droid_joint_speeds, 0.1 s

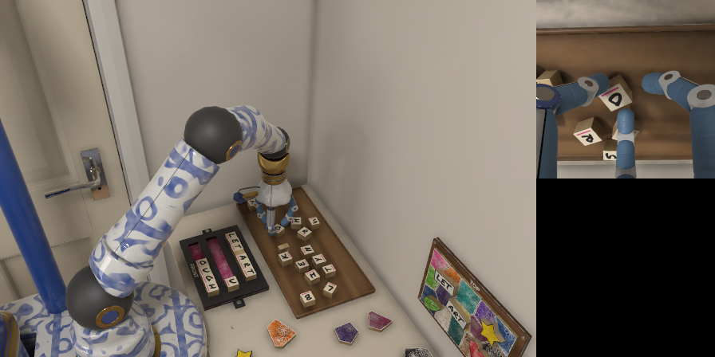R joints -17 41 29 95 -25 50 -9, 451 304 35, 0 0 -100, 41 91 0, 36, tips 0 -26 147, 23 13 147, -23 14 147. Torso joints 498. Camera 203 -620 934, 19 76 -62, 97 -25 -1

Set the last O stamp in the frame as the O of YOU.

[-0.02, 0.03, -0.02, -0.01, -0.01, -0.02, 0.01, 0.81, 0.000, 0.000, 0.000, 0.000, 0.000, 0.000, 0.000, 0.000, 0.000, 0.000]
